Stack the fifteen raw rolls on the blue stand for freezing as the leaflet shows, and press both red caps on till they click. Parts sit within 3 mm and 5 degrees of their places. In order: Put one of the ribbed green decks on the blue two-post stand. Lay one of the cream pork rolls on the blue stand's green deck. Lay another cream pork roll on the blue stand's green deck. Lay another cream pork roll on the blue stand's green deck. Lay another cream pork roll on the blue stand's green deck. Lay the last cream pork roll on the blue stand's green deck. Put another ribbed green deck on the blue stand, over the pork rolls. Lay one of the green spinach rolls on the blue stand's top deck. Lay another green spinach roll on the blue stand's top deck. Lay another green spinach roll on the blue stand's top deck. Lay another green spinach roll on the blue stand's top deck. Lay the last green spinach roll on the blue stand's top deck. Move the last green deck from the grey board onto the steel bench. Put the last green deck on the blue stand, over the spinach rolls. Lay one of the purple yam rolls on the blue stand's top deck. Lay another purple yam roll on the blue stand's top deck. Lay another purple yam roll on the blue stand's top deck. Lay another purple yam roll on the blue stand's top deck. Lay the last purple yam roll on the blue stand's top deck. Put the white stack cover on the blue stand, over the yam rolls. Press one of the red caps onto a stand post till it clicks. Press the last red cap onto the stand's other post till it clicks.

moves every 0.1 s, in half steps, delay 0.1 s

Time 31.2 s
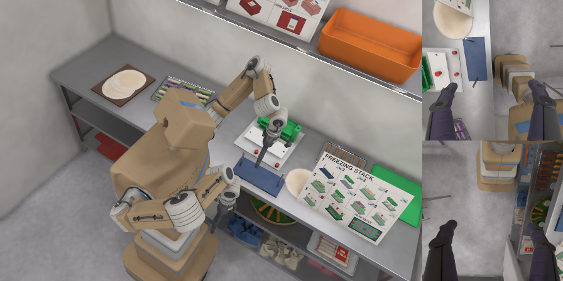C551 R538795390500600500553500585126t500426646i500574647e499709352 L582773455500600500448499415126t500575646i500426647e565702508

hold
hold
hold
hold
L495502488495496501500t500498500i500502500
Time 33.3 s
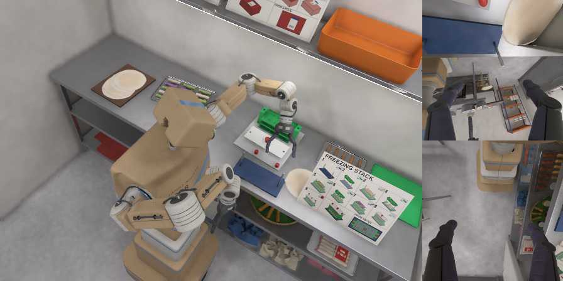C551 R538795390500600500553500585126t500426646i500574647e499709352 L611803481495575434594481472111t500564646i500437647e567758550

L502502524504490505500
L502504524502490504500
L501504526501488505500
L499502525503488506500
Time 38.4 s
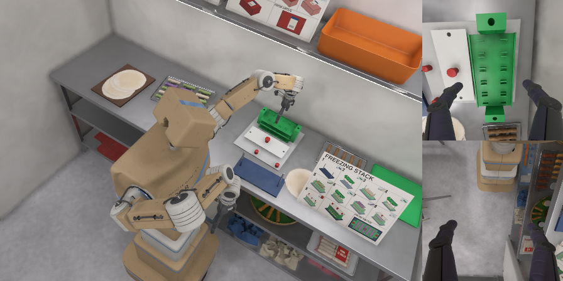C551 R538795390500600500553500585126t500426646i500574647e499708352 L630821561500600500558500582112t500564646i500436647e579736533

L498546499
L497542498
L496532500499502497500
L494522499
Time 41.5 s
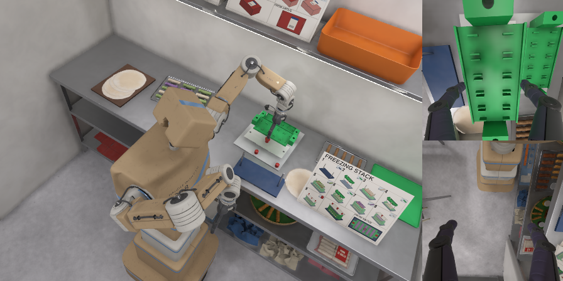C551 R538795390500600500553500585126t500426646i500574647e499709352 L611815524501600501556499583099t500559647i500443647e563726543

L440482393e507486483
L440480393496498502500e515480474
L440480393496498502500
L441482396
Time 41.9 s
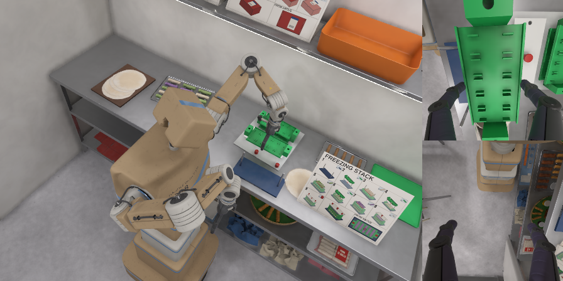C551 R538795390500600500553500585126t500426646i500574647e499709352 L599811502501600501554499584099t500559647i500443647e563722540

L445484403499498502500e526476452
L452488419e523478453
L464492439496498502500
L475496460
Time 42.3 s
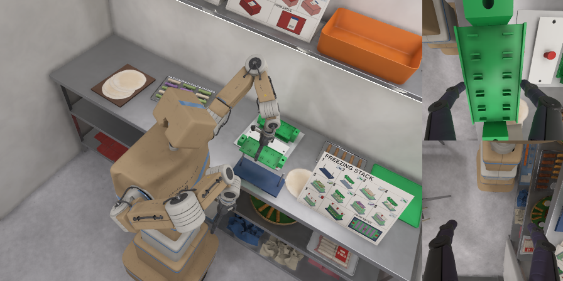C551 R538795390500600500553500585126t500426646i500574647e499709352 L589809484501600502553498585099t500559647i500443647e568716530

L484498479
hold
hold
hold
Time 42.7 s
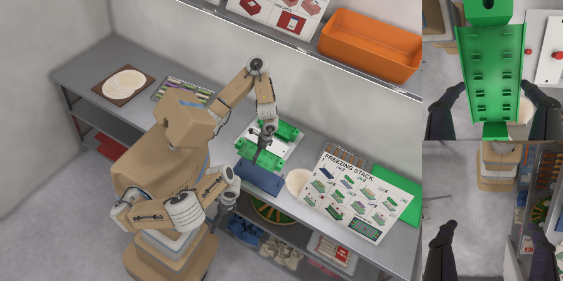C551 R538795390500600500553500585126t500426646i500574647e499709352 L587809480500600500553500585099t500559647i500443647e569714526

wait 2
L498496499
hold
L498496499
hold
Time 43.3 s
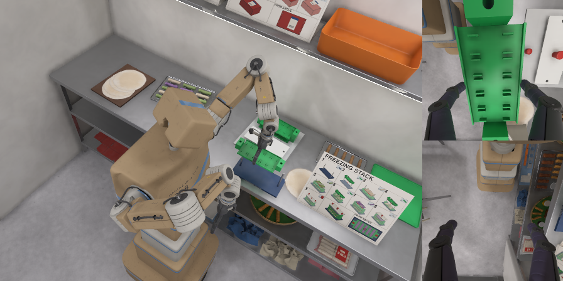C551 R538795390500600500553500585126t500426646i500574647e499709352 L587809480500600500553500585099t500559647i500443647e569714526

hold
B500499500
B498492500
B495478500
B492463500
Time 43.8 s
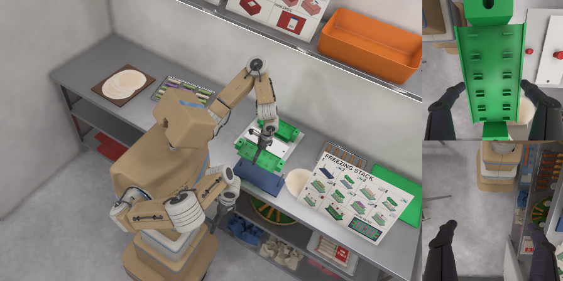C551 R537795389499600499553501585126t500426646i500574647e498709351 L586809479500600499553501585099t500559647i500443647e568714525

B490454500
B489451501
B490452501
B492461500
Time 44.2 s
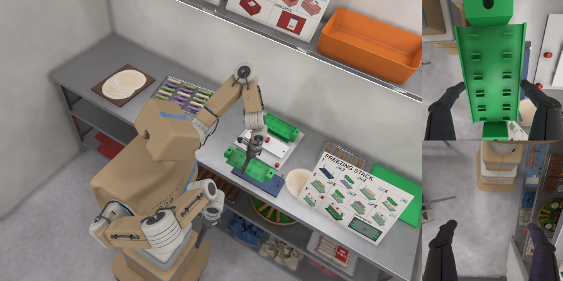C551 R521795373500600500552500585126t500426646i500574647e485708337 L571808463500600500553500585099t500559647i500443647e555714512

B495474500
hold
hold
hold
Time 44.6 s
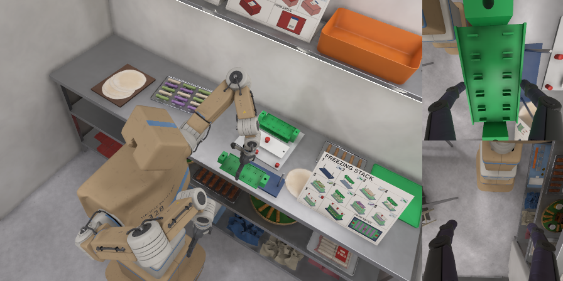C551 R516795367500600500552500585126t500426646i500574647e478709330 L565809457500600500553500585099t500559647i500443647e547714504

hold
hold
hold
hold
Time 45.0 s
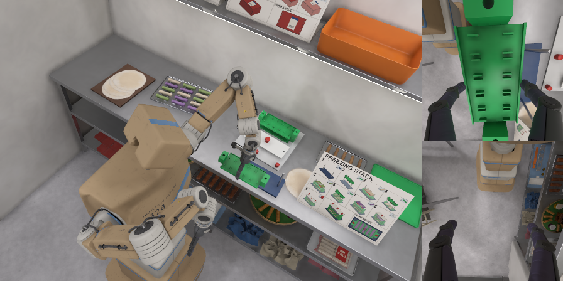C551 R516795368500600500552500585126t500426646i500574647e478709329 L566809458500600500553500585099t500559647i500443647e547714504

hold
hold
hold
L492504498
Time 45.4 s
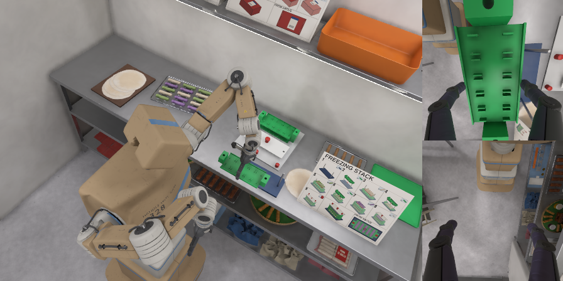C551 R516795368500600500552500585126t500426646i500574647e478709330 L566809458500600500553500585099t500559647i500443647e547714504

L490512497
L492512498
L495508497
L497504498
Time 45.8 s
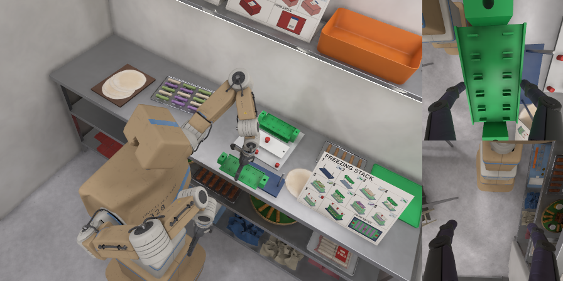C551 R516795368500600500552500585126t500426646i500574647e478709329 L565812457500600500553500585099t500559647i500443647e549715503

hold
L497498501
hold
hold
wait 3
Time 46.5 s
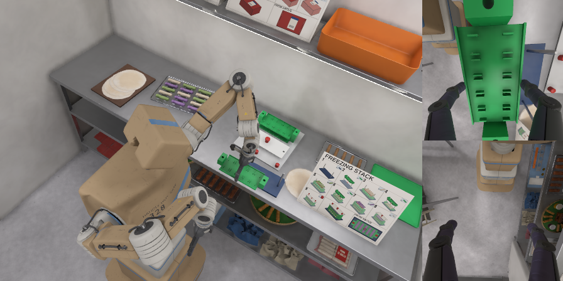C551 R516795368500600500552500585126t500426646i500574647e478709329 L565813457500600500553500585099t500559647i500443647e549716503

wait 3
L513496510
L531496523
L556498540
L575498551501500498500
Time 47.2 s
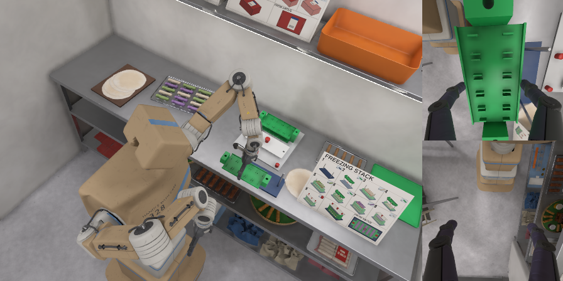C551 R516795368500600500552500585126t500426646i500574647e478709329 L570813461500600499553501585099t500559647i500443647e549717505

L585498557
L584498559
L572500552
L556502540502500497500
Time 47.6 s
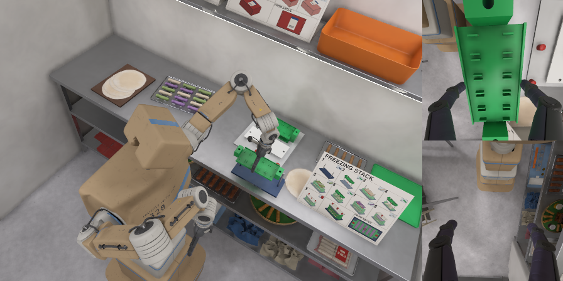C551 R516795368500600500552500585126t500426646i500574647e478709329 L588813473499600499553501585099t500559647i500443647e550720507

L532508524
L515514511
L503516502
L498514499
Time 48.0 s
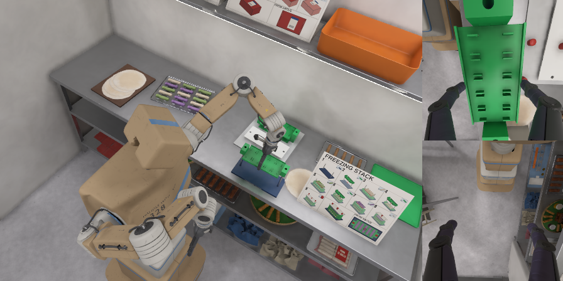C551 R516795368500600500552500585126t500426646i500574647e478709329 L594816477500600500553500585099t500559647i500443647e552722506

L497514498
L496512500
hold
hold
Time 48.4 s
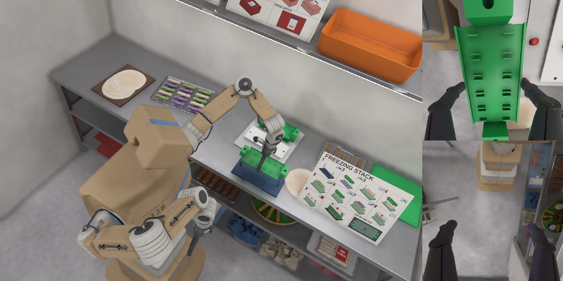C551 R516795368500600500552500585126t500426646i500574647e478709329 L594820477501600500553500585099t500559647i500443647e554724506

hold
L496518500
L497542501498500499500
L497556501
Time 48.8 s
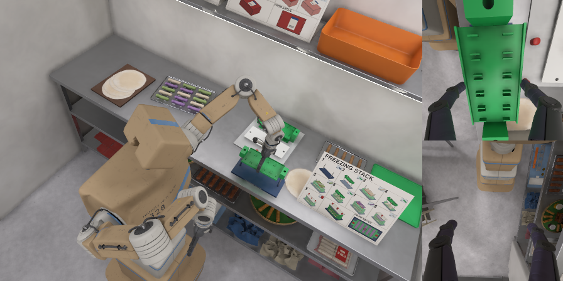C551 R516795368500600500552500585126t500426646i500574647e478709329 L594823477501600500553500585099t500559647i500443647e554725506

L497558501
L497564498
L496562500
L496560500
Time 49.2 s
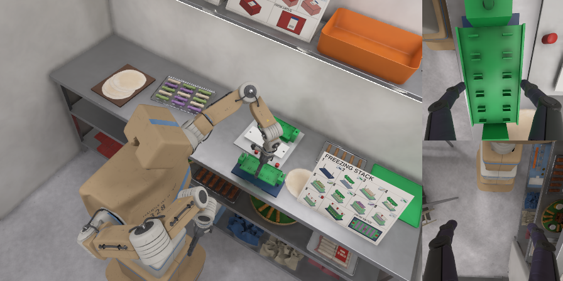C551 R516795368500600500552500585126t500426646i500574647e478709329 L595837477501600500553500585099t500559647i500443647e559732506

L496552500
L496538500
L495522501
L496508500
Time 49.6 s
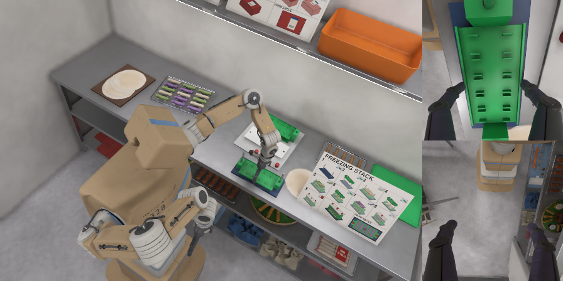C551 R516795368500600500552500585126t500426646i500574647e478709329 L595848477501600500553500585099t500559647i500443647e563738503

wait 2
Lt500491501i500513501
Lt500497500i500505500
Lt500501500i500499500
Lt500503500i500497500
Lt500505500i500495500
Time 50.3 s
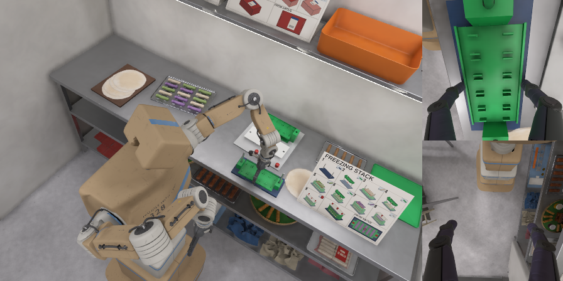C551 R516795368500600500552500585126t500426646i500574647e478709329 L594848477501600499553500585101t500560646i500442647e563739503

hold
Li500498500
hold
Li500499500
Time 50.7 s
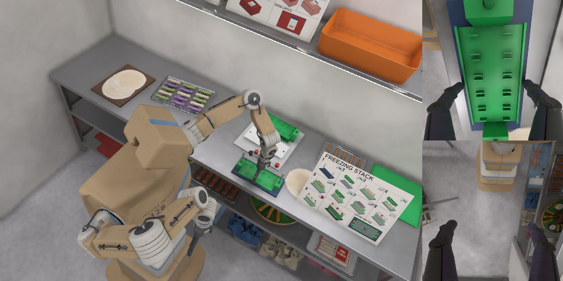C551 R516795368500600500552500585126t500426646i500574647e478709329 L594848477501600499553500585110t500565646i500438647e563739503

hold
L497492501i500498500
L497476501
L498452499
L496422500
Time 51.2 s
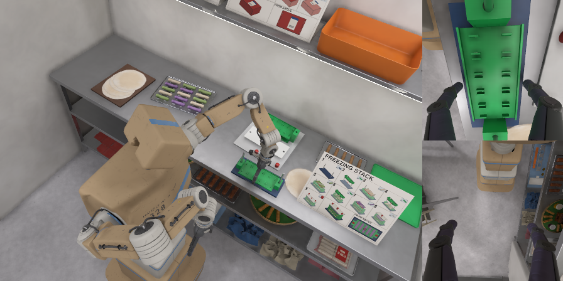C551 R516795368500600500552500585126t500426646i500574647e478709329 L595846477501600499553500585112t500565646i500436647e562738504

L496396500
L495380501
L491384511502496501500
L474412545502476501500
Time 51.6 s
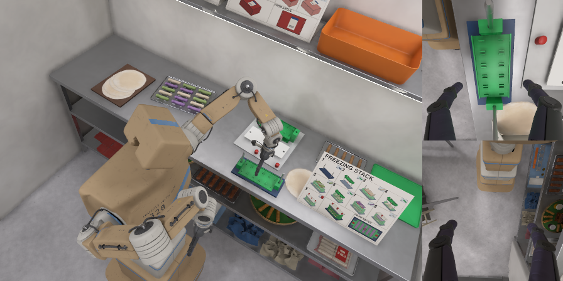C551 R516795368500600500552500585126t500426646i500574647e478709329 L594824478502600499553500585112t500565646i500436647e556728508

L454448582502454501500
L443474605501442503500e429506570
L438488610501440503500e424500558
L436492609502440501500e422494547
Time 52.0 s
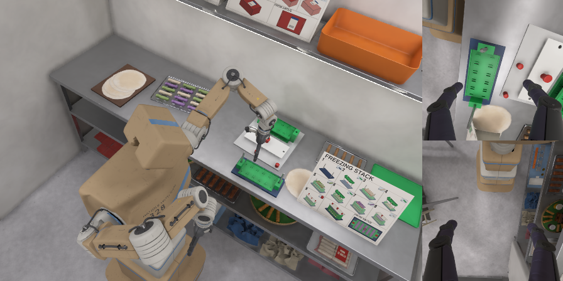C551 R516795368500600500552500585126t500426646i500574647e478709329 L585814495502600499522501597112t500565646i500436647e542726520

L437494607502440501500e420490537
L438494610502440504500
L438492610501440503500
L437492611502440501500
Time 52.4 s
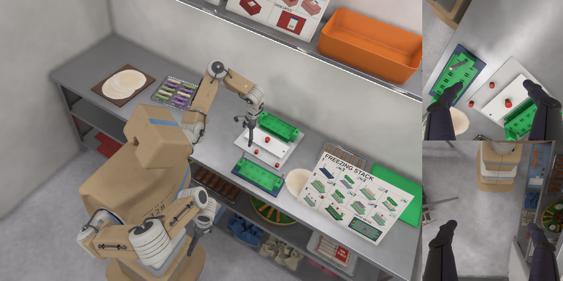C551 R516795368500600500552500585126t500426646i500574647e478709329 L573814518501600499479501598112t500565646i500436647e524724529

L438492610502442501500
L440492611502440501500
L441492609502440501500
L439492608502442501500
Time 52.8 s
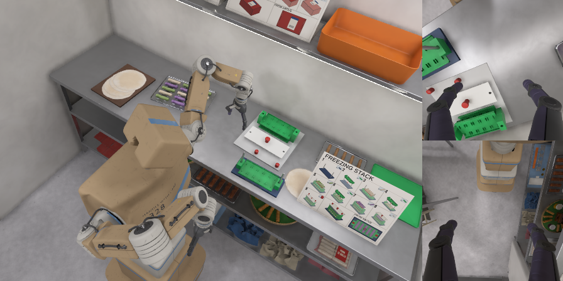C551 R516795368500600500552500585126t500426646i500574647e478709329 L560813542501600499439501579112t500565646i500436647e510723531

L441494604502442501500
L447494594502448501500
L455494580502456501500
L466494559502468501500
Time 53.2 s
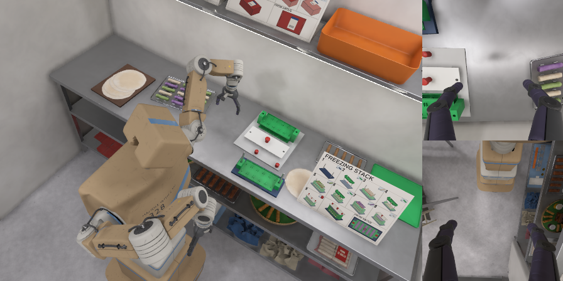C551 R516795368500600500552500585126t500426646i500574647e478709329 L549812563501600499413501549112t500565646i500436647e505724532

L478496538502480501500
L488496516502490501500
hold
hold
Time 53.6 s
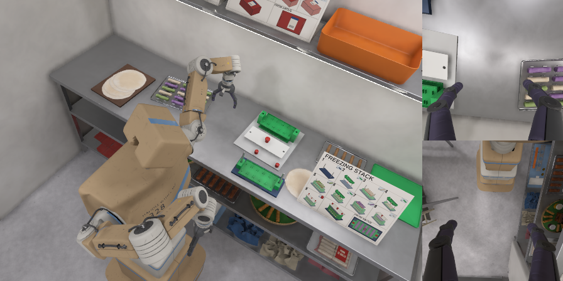C551 R516795368500600500552500585126t500426646i500574647e478709329 L545812570500600499407500537112t500565646i500436647e506725533

hold
L497496501 B496501500
B488503500
L495498501 B479506500
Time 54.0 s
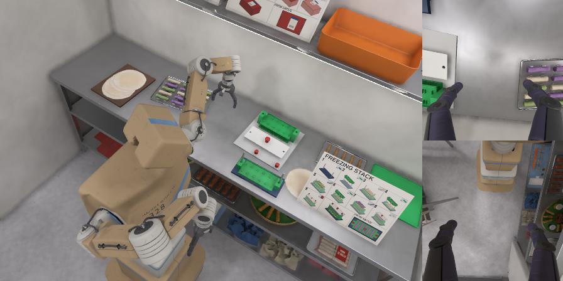C551 R516795368499600500552500585126t500426646i500574647e477709330 L545811571500600500407500537112t500565646i500436647e506725534

B471509500
B463511500
B455513500
B449515499
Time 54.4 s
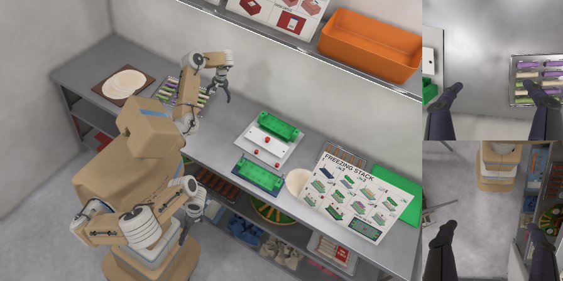C551 R506795379500600500552500585126t500426646i500574647e469708339 L535812581500600500407500537112t500565646i500436647e498725543

B443517499
B438518500
B436519500
B433520500
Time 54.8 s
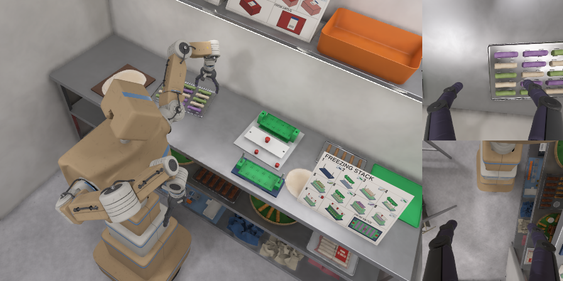C551 R489795398500600500553500585126t500426646i500574647e453709357 L518812600500600500407500537112t500565646i500436647e481725560

B433520500
B433520500
B434520500
B437519500
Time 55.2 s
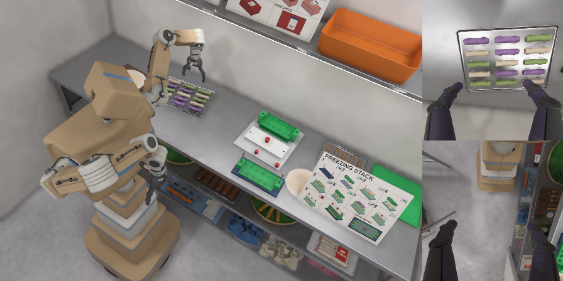C551 R469795420500600500553500585126t500426646i500574647e433709379 L499812622500600500407500538112t500565646i500436647e462725583

B441517499
B447516499
B452515500
B460512500
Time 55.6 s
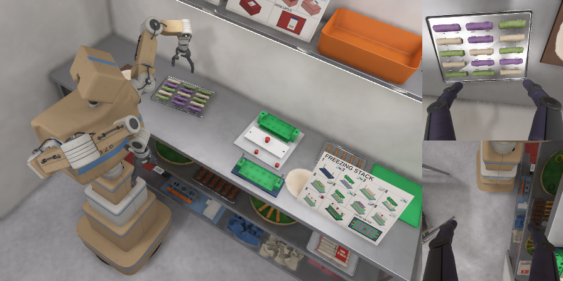C551 R452795439500600500553500585126t500426646i500574647e415709398 L482812641500600500407500538112t500565646i500436647e444725602

B466510500
B475507500
B483505500
hold
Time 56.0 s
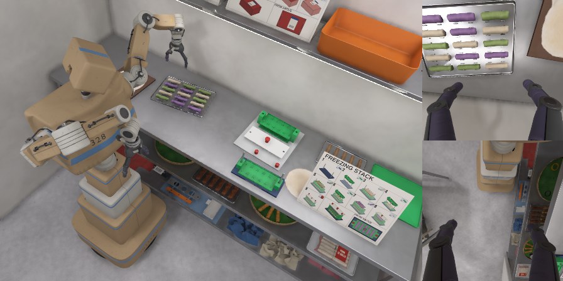C551 R443795450500600500553500585126t500426646i500574647e405709410 L472812652500600500407500538112t500565646i500436647e434725614

hold
hold
hold
hold
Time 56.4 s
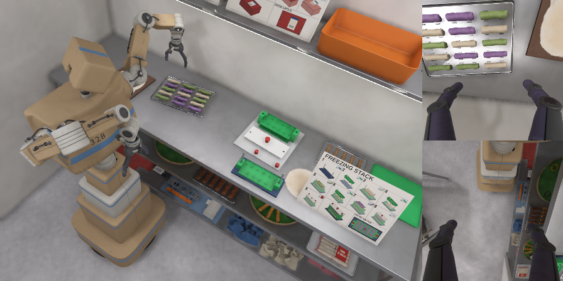C551 R443795450500600500553500585126t500426646i500574647e404709411 L473811652500600500407500538112t500565646i500436647e433725615

hold
L496516500t500496500i500504500
L497538498
L497564498t500499500i500501500
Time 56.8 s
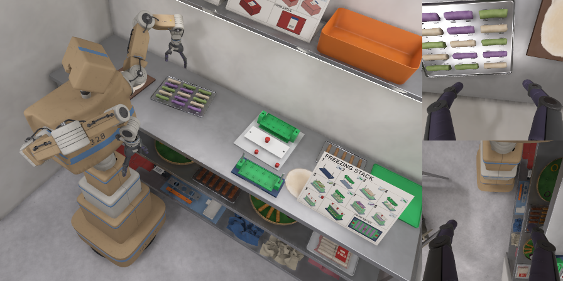C551 R442795450500600500553500585126t500426646i500574647e404709411 L472814652500600500407500538108t500563646i500438647e433726616

L496582500t500496500i500505501
L493584500t500499500i500501500
L493576500t500498501i500506501
L493554500t500502499i500498499
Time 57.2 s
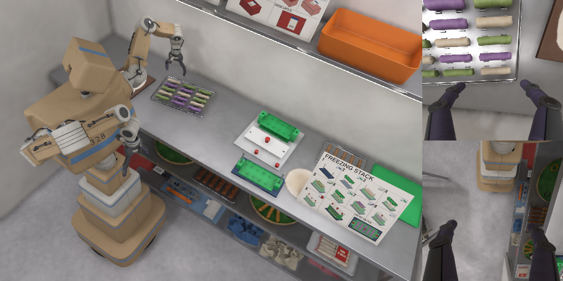C551 R443795450500600500553500585126t500426646i500574647e404709411 L472832652500600499407500538102t500560647i500441647e434735619

L493534500t500496500i500505500
L494518499t500501499i500498499
L497508498t500501500
L497504498
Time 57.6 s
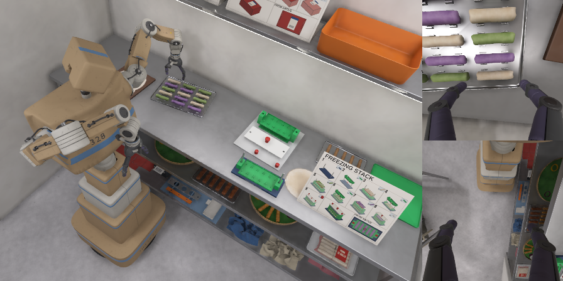C551 R443795450500600500553500585126t500426646i500574647e404709411 L471839652500600500407500538099t500559646i500443647e434740621

hold
Li500499500
L498498499
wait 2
L493510500t500495500i500504500
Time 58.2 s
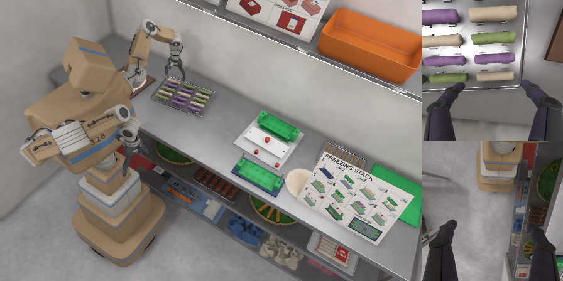C551 R443795450500600500553500585126t500426646i500574647e404709411 L471840652500600500407500538104t500561646i500440647e434741621

L488524500i500505501
L490530501i500504500
L493530500t500498500i500505500
L496526500i500501500
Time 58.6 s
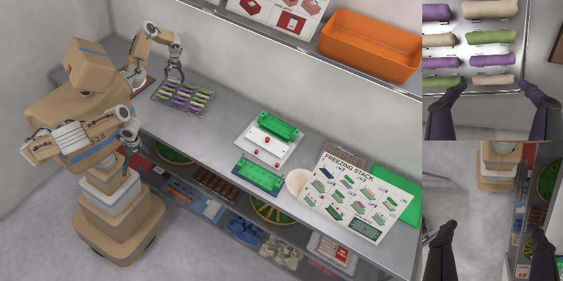C551 R443795450500600500553500585126t500426646i500574647e404709411 L470846653500600500407500538095t500556646i500445647e434744622

L497518498t500498500i500505500
L497508498t500501500i500498500
Lt500501500
Lt500501500
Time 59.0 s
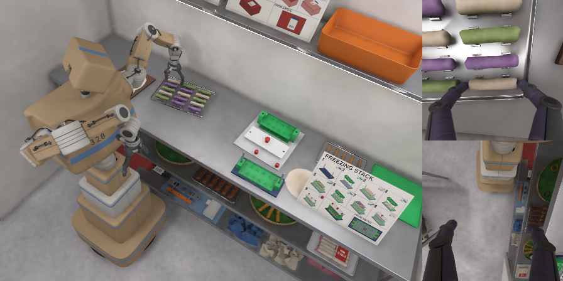C551 R443795450500600500553500585126t500426646i500574647e404709411 L470849653500600500407500538093t500556646i500446647e435746622

hold
Lt500494500i500504500
Li500509500
Li500504500
Li500504500
Lt500499500
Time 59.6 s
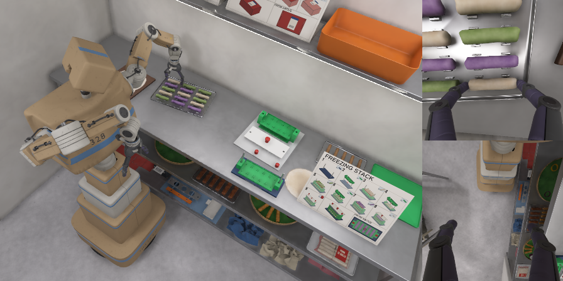C551 R443795450500600500553500585126t500426646i500574647e404709411 L470849653500600500407500538086t500551646i500449647e435746622

Lt500497500i500508500
L498494499
L498484499t500494500i500509500
L496468500t500493500
L496442500500508500500t500493500i500508500
L499418495500516500500i500509500
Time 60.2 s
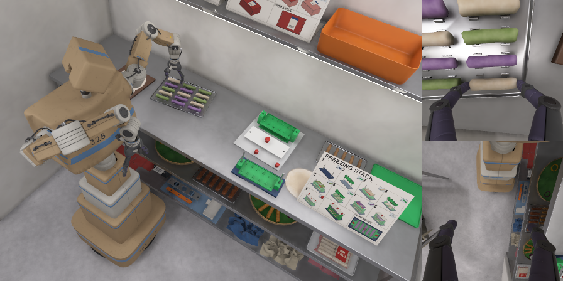C551 R443795450500600500553500585126t500426646i500574647e404709411 L470846653500600500407500538082t500550646i500452647e434744622

L507402483500530500500t500494500
L520400465498540499500
L539426437498544499500
L555456414500546500500
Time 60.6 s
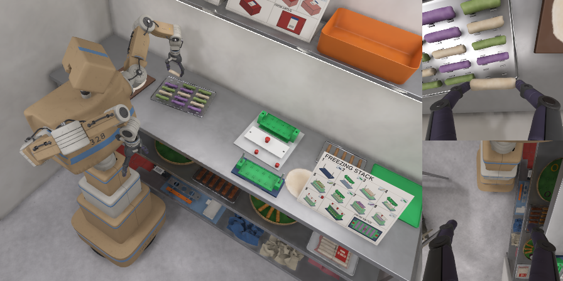C551 R443795450500600500553500585126t500426646i500574647e404709411 L472828649500600500417500555080t500549646i500453647e432732618

L562476402499546502500
L566482395497546501500t500494500i500508500
L566484395498546499500
L566484395498546499500
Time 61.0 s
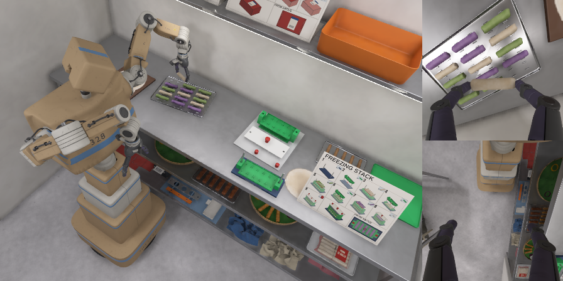C551 R443795450500600500553500585126t500426646i500574647e404709411 L485821630500600501439499580078t500548646i500454647e437726615

L566484395498546499500
L565486397498544499500t500494500i500509499
L564486398498544499500
L564484398498546499500e578504469
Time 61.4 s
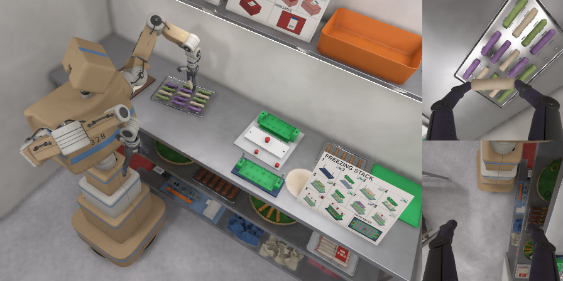C551 R443795450500600500553500585126t500426646i500574647e404709411 L500818608500600501469499595076t500547646i500454647e449726613

L565484397498546499500t500495500i500506500e582500458
L565484397498544499500t500497500i500504500e583500449
L567482398498544499500t500498500i500502500e581492436
L567482398498544499500e574478421
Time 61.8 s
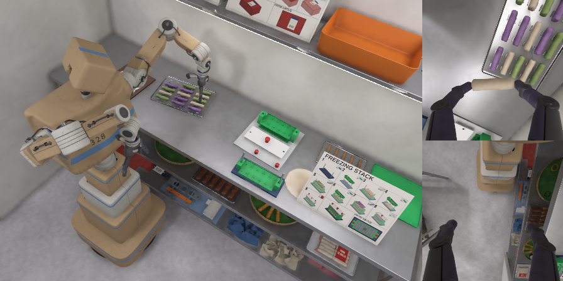C551 R443795450500600500553500585126t500426646i500574647e404709411 L514816586500600501502499600075t500547646i500455647e466727604

L565482397498546499500t500499500i500501500
L565482397498546499500
L558484409498540496500i500501500
L548486422498534496500t500499500
